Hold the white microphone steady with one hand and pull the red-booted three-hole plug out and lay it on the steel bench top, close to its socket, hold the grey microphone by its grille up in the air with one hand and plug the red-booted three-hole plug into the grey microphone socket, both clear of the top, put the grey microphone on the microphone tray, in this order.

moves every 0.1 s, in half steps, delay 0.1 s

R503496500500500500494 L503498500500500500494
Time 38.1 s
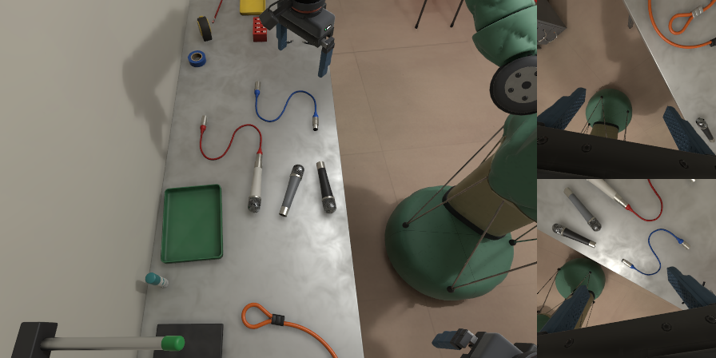C565 R515636387500600500429500571110e595584485 L573646234500600500429500571110e682609173

R497510498499496502500 L484508520503496500500
R486532492496488505488 L457526552508490499488
R477548490493484505500 L436540572512486497500
R476554489493484505494 L430542577514484498494e415526538
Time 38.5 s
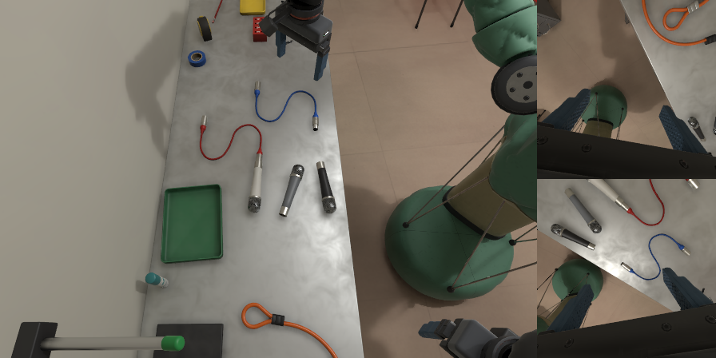C565 R512643385498600497424500565098e591589486 L564651244501600505425498566098e671612177

R479550488493484505500 L432540577514484498500
R483544486492482507494 L439538574514486498494
R484544485492482507500 L439538574514486501500
R483548486492484507494 L432540577514484501494e424538545
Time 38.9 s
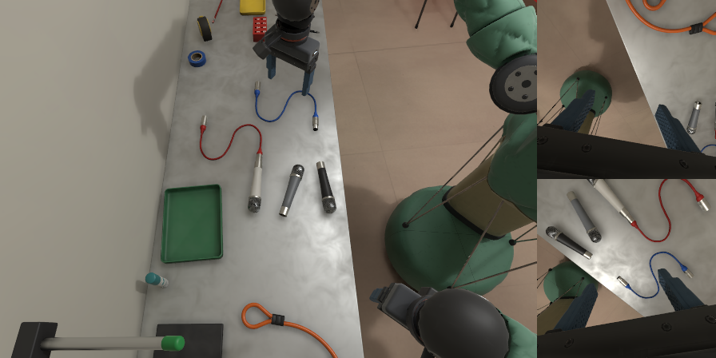C565 R506654382495600491416501555086e587596488 L549660261502599516418492556086e655618185

R479550488493484505500 L431540575514484501500e426534549
R479550488493484505494 L431540578514484501494e427538552
R480550487493484505500 L432538577514486501500
R480548487492482504494 L432538577514486501494
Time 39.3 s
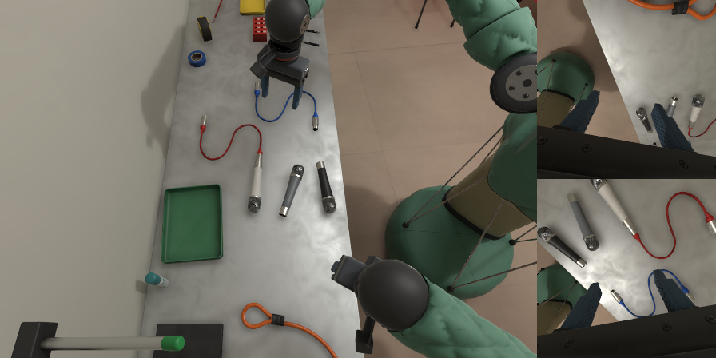C565 R501666380493599486410500544074e582603488 L533670277500596527412488545074e641625196

R480548487492482504500 L432538577513484503500
R480548487492484504494 L431540575513484503494e436544562
R481548488492484504500 L431538575515484504500e441540563
R481548488492484504494 L432536574515484504494
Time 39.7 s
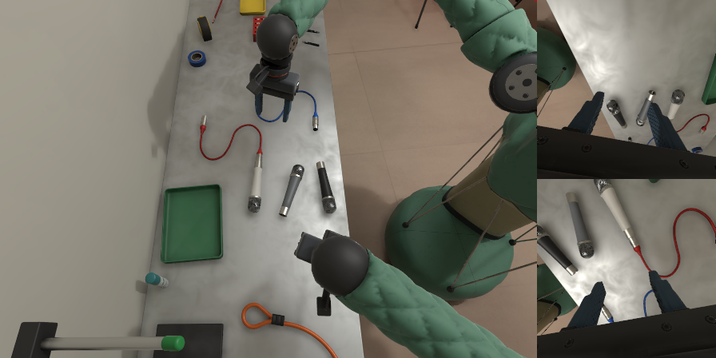C565 R496678377494598479405501532062e578609488 L517679294496593536407483533062e628634207

R480546487492484504500 L432536574515486504500
R480548487492484504494 L431538575513486505494
R480548487492482504500 L431538575513484505500e448542576
R481548488490482503494 L431538575513484505494
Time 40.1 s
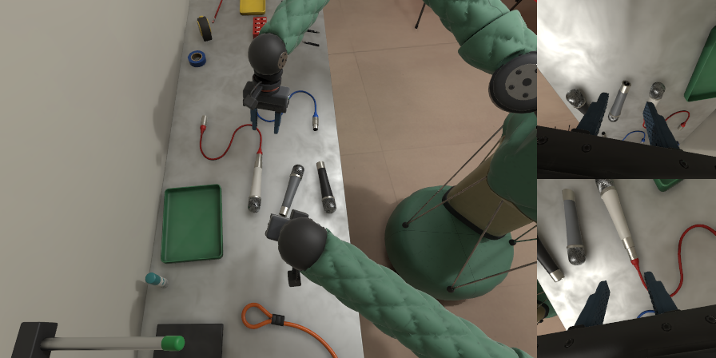C565 R491689374494596472402500519050e573615487 L502688310490589545405478521050e617643221

R481548488492484501500 L429536574513484505500
R481546488492484501500 L429538574513484505500
R487534490493488502500 L450526555509488505500
R497512495 L480508522
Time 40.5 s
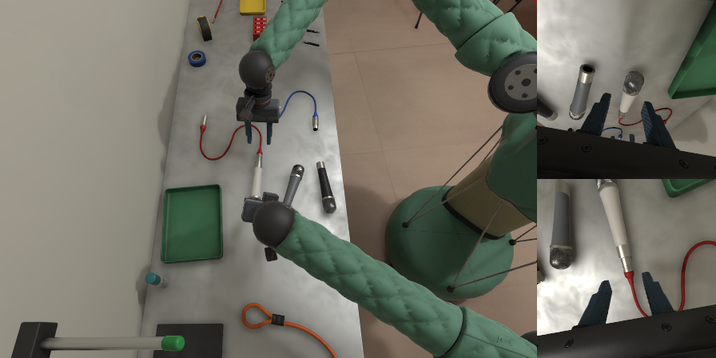C565 R486700372498594466400500508044e569620485 L487697325483584551403475508044e609652236

hold
hold
L504496498
Le494502518
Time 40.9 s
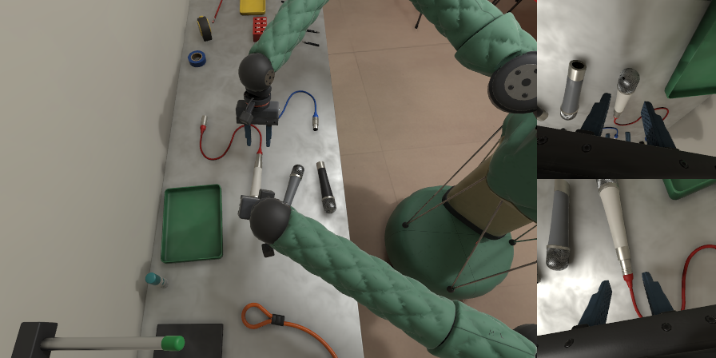C565 R487699371497594466400500508044e569620485 L487696325482584551404474508044e609652237

L502498501
hold
R502502497 L503504502
R503522490 L497524510502498501500
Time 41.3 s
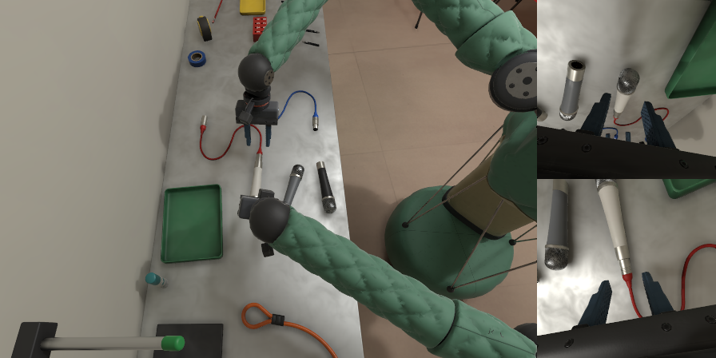C565 R486700371497594466400500508044e568620485 L487697326482584551404474508044e609651237

R502544481 L492546519
R501544483 L491546518
R501534488 L492538514
R503524490500500500500 L497530510500500500500
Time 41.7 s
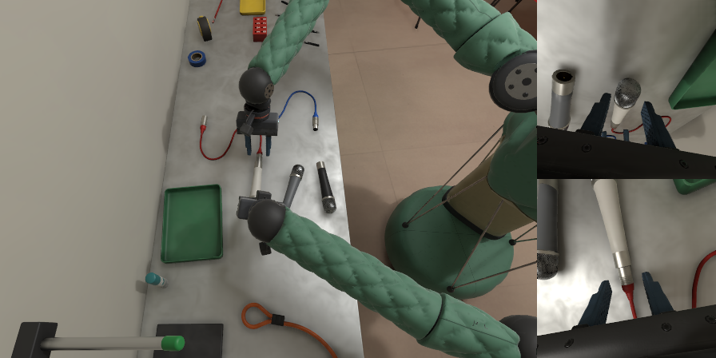C565 R486709368497594466400500508044e564623483 L484707329481584552404474507044e607658241

R503520490 L498524509
R502510494 L499514504e491516528
Le493508522
R503496500
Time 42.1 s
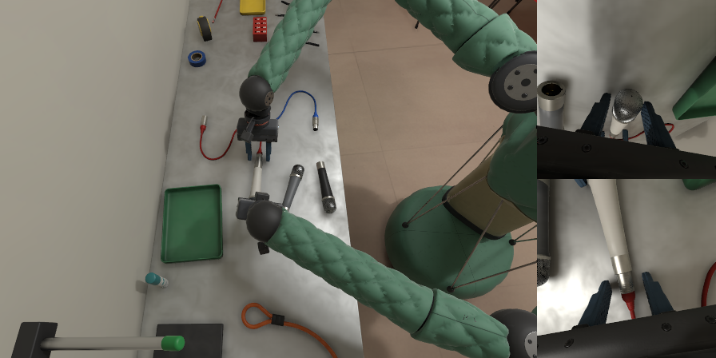C565 R486713366498594466400500508044e562625482 L483711330481583552404474507044e607660243

R503496500500500500460 L503496500500500500460
R503498500500500500460 L503496500500500500460
R502496501500500500460 L503496500500500500460
R503496500500500500466 L502496501499500502460
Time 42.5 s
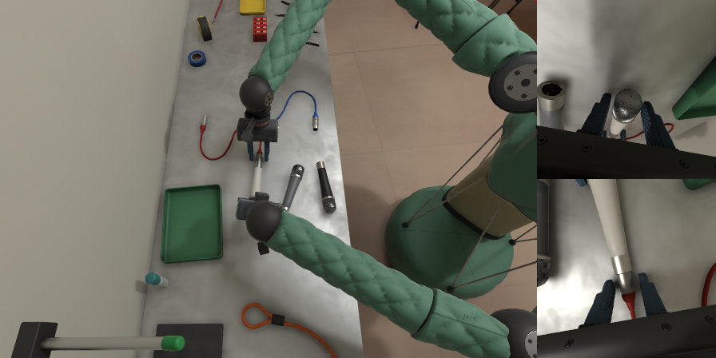C565 R486713366498594466400501508018e562625482 L483711330482583552404474507036e607660243

L503496500499500502490
L504496501500500500490
L504496501500500500490
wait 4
R503496512
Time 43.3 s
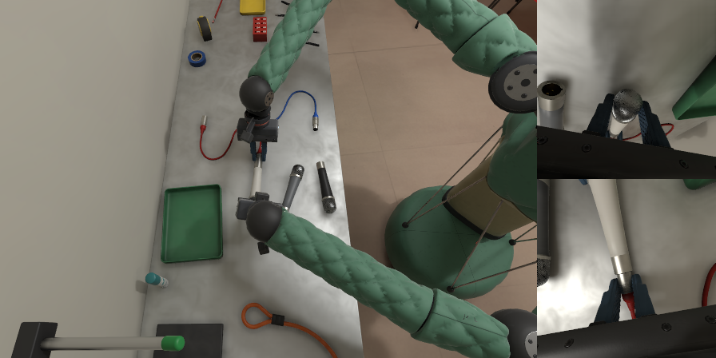C565 R486713366498594466400501508018e562625482 L483711330481584552404474507035e607660243

R504496524
R504496531 L502496497
R504496534504500501500
R504496536508500499500
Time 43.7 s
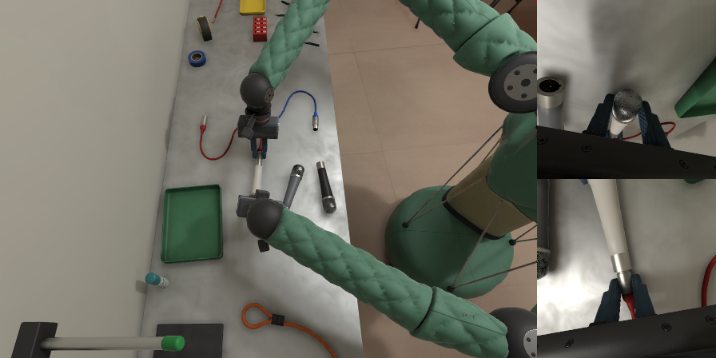C565 R487713370498594465400500508018e565622483 L484711332482583552404474507035e606660243

R504494534510500500500
R503496522507500501500
R503498512503500500526 L503496500500500500510
L503496500500500500509
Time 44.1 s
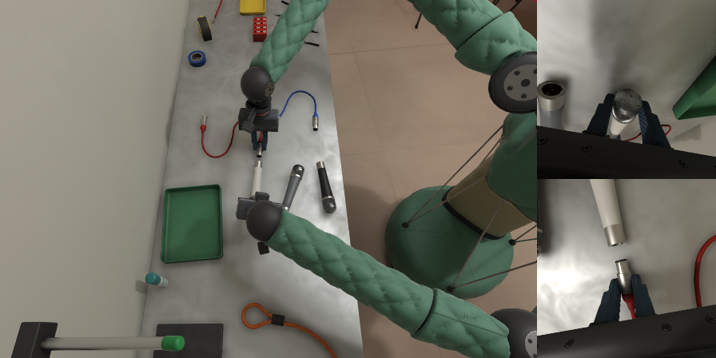C565 R487713376498596470400500508018e567620484 L483711330482584552404474507035e606660243

hold
R503496500
hold
hold
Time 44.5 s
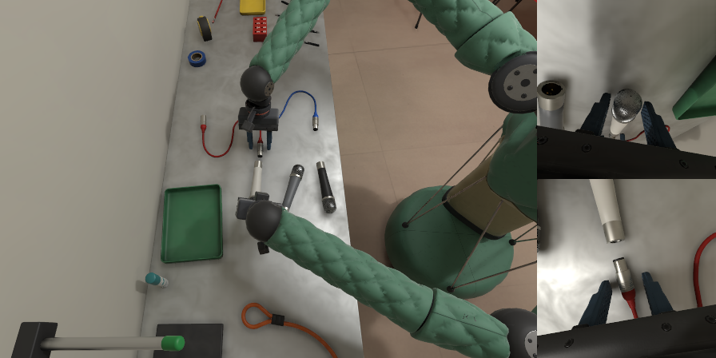C565 R487713377498596471400500508044e567620484 L483711330482584552404474507044e606660243

hold
hold
R506494499 L504494501
R506492499 L506494499
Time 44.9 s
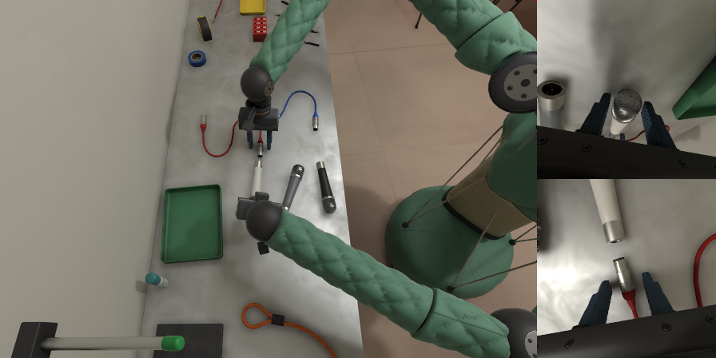C565 R487713377498596471400500508044e567620484 L483711330482584552404475507044e607660243

L506494499
hold
hold
hold
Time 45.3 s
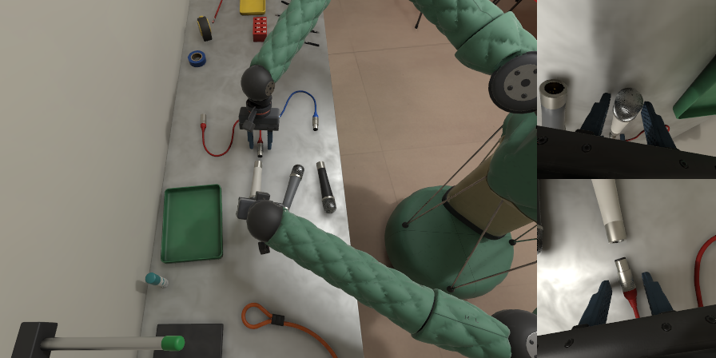C565 R487713377498596471400500508044e567619484 L484711330482584552404474507044e607659243

hold
hold
hold
hold
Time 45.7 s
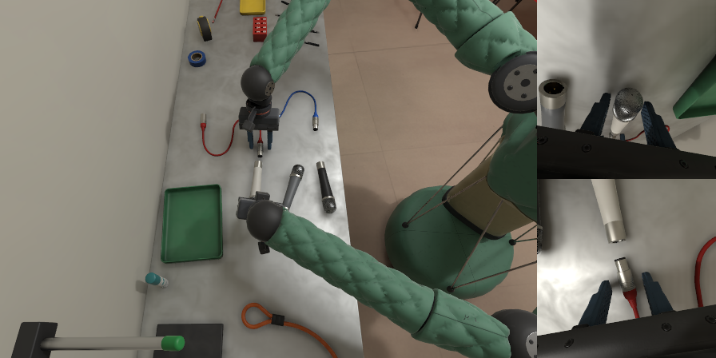C565 R487713377498596471400500508044e567619484 L484711330482584552404474507044e607659243

hold
hold
hold
hold
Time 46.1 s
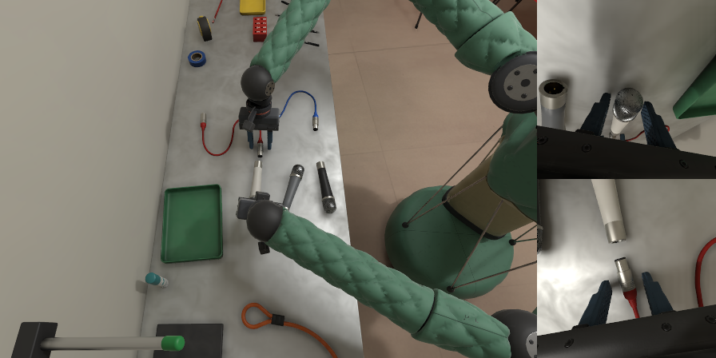C565 R487713377498596471400500508044e567619484 L484711330482584552404474507044e607659243

R502484504 L510466490
R504470508 L520436485e503472490
R504462511 L530428488497502500500e505462487
R504462511e500502500 L540442504493504499500e501464496
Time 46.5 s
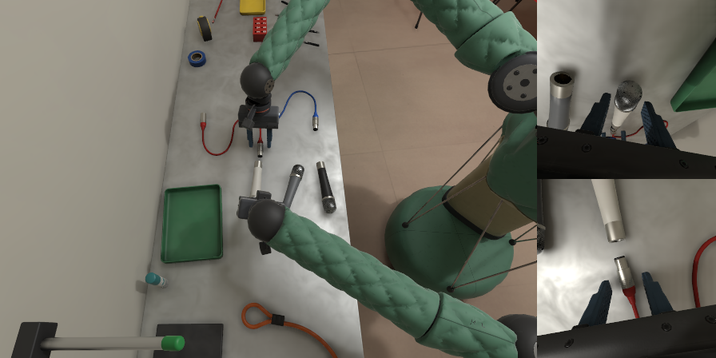C565 R487709378498596471400500508044e569617485 L486703328481584551404474507044e608653238

R503466510 L558468533486510499500e494466508
R503470510 L574492558478514498500e492462519
R501476506 L581494568476516499500
R503486502 L585498569474516497500
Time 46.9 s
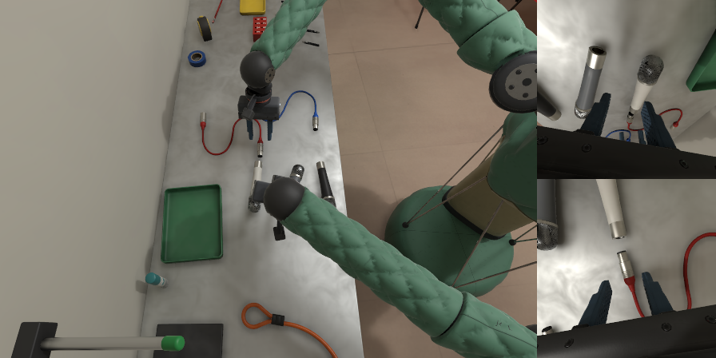C565 R488703380498596471400500508044e572616486 L499697337486590542405476518044e609643238

L582496567474516497500e486454545
R503496500 L576498562476516499500
L549496538486510499500
L517498511
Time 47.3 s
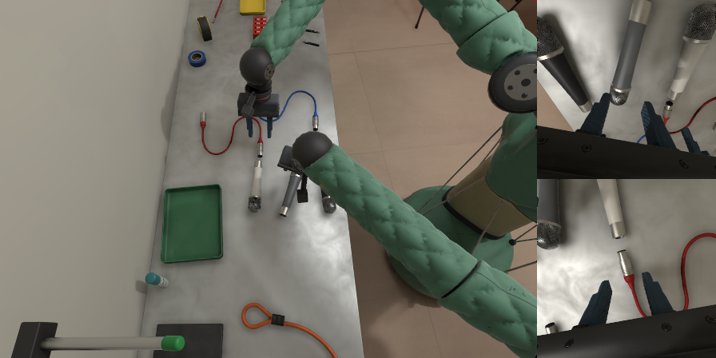C565 R488702380498596470400500508044e572616486 L516697351490596526407482533044e607633243

L504498498
R501496498 L503496500500500500500
R503496500
hold
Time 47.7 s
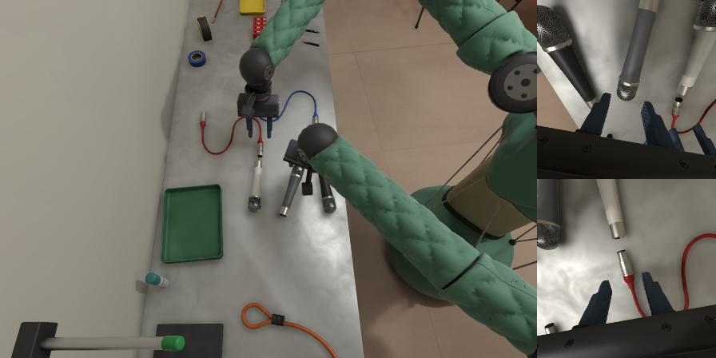C565 R487702380498596471400500508044e572616486 L516697351491596526407482533044e607633244

hold
hold
R503496500
hold
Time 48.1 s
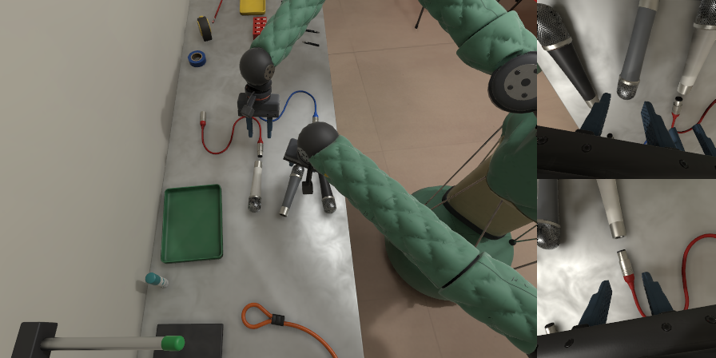C565 R488702380498596471400500508044e572616486 L516697351491596526407482533044e607633244

hold
hold
hold
hold
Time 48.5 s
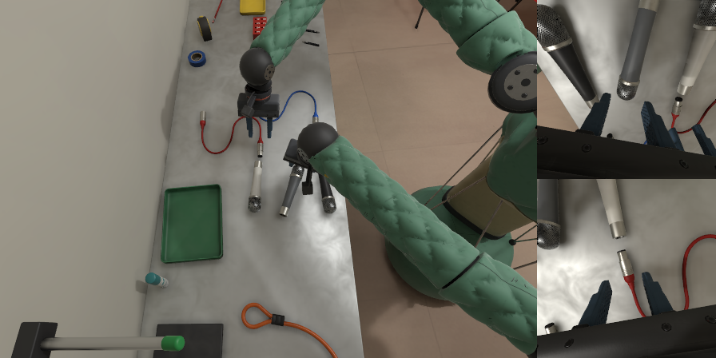C565 R488702380498596471400500508044e572616486 L516697351491596526407482533044e607633244

hold
hold
hold
hold
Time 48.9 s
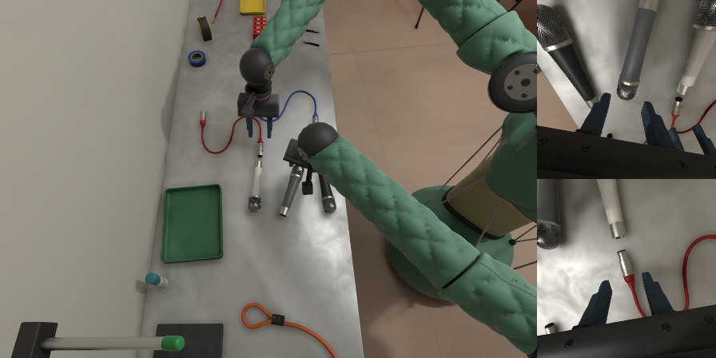C565 R488702380498596471400500508044e572616486 L516697351491596526407482533044e607633244

hold
hold
hold
hold
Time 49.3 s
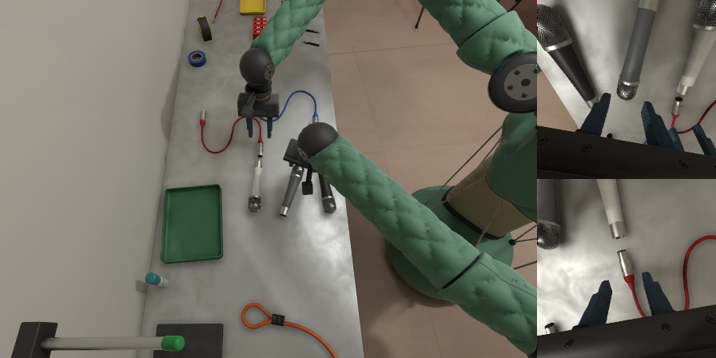C565 R488702380498596471400500508044e572616486 L516697351491596526407482533044e607633244

hold
R501518493496492502500 L499522504
R498540486490484503500 L495548509
R498542486492488501500 L494552511498500499500
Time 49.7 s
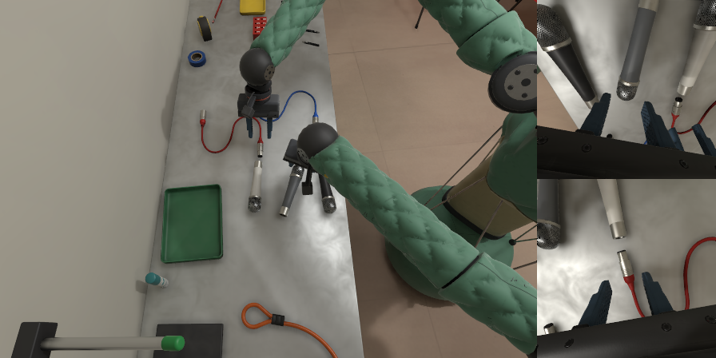C565 R488705379499595468400500503044e571619486 L516701352491596526407482533044e606637245

R500528490 L497536508e490526523
R505518491 L499530504e490520523
R506514492 L500528503
R505510494 L500518503
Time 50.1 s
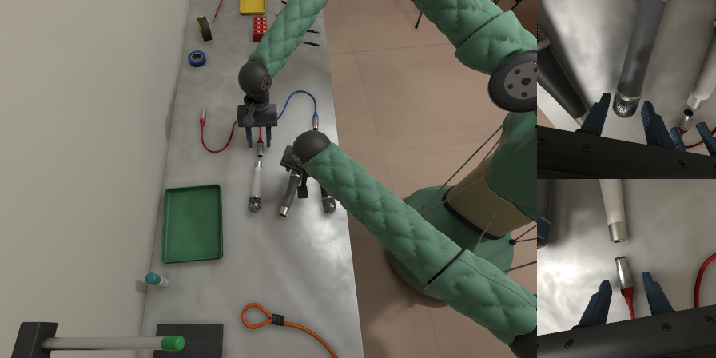C565 R487712377500594466400500500044e568621485 L514710353491596525407483533044e605640247

hold
hold
R503496500500500500460 L504496501500500500460
R503496500500500500460 L504496501500500500460
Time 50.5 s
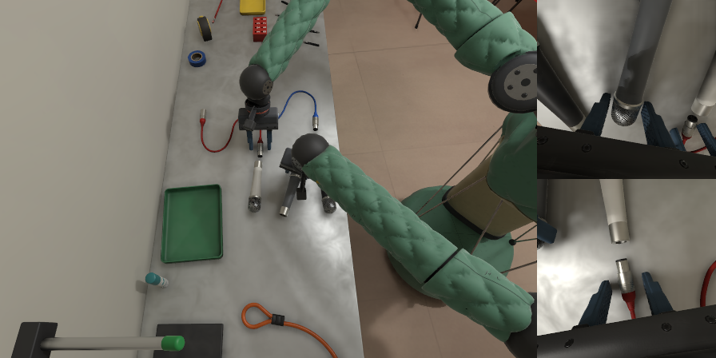C565 R487713376500594466400500500044e568621485 L514712354491596525407483533044e605640248

R502496501500500500460 L503496500502500501460
R502496501500500500469 L503498500502500501464
hold
L503498500500500500500
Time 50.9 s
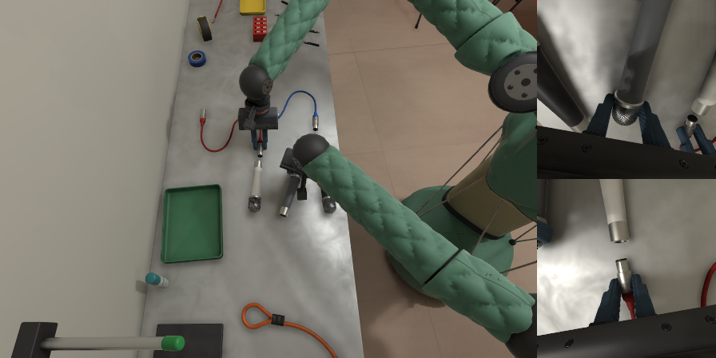C565 R487713376500594466400500500018e568621485 L514712354491596525407482533035e605641247

hold
hold
hold
hold
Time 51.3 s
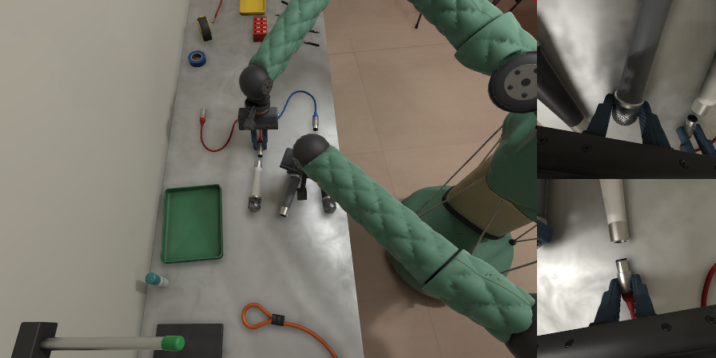C565 R487713376500594466400500500018e568621485 L514712354491596525407483533035e605641247

hold
hold
hold
hold
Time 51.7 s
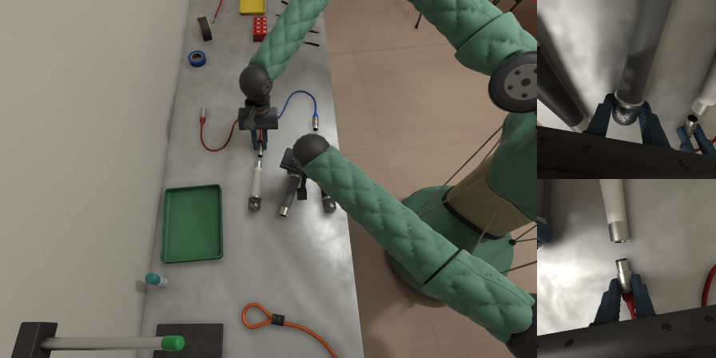C565 R487713376500594466400500500018e568621485 L514712354491596525407483533035e605641247

hold
hold
hold
hold
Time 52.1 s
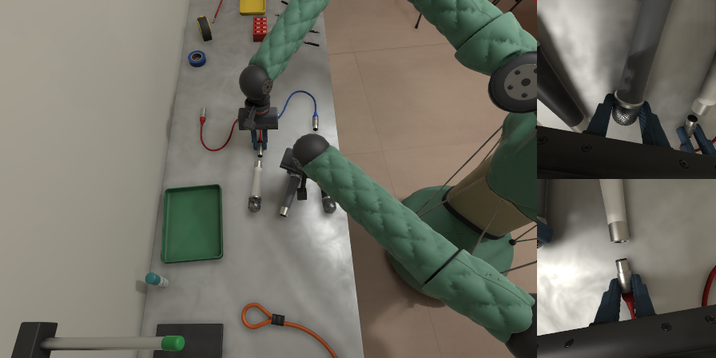C565 R487713376500594466400500500018e568621485 L514712354491596525407483533035e605641247

hold
hold
hold
hold
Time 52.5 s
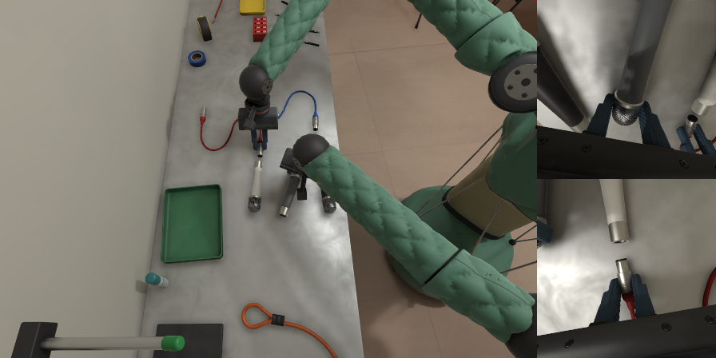C565 R487713376500594466400500500018e568621485 L514712354491596525407483533035e605641247

hold
hold
R503474500 L503464500
R503454500 L504432501500502500500
